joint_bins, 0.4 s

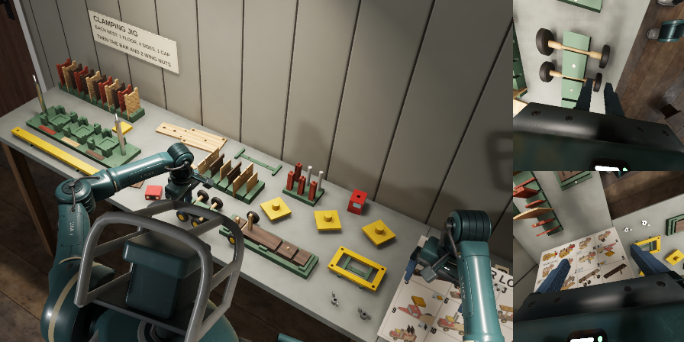R joints 157 73 -128 95 -71 115 -143, 363 -446 1118, 1 0 -100, 29 96 0, 110. L joints 88 41 -90 76 -91 88 -66, 554 265 877, 0 0 -100, -98 18 0, 22. Torso joints 327. Base. Camera -320 -273 1983, 69 24 -68, 37 -93 4

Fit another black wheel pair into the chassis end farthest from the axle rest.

128 128 128 128 128 128 128 255 125 131 127 125 127 125 122 51 128 128 128 128
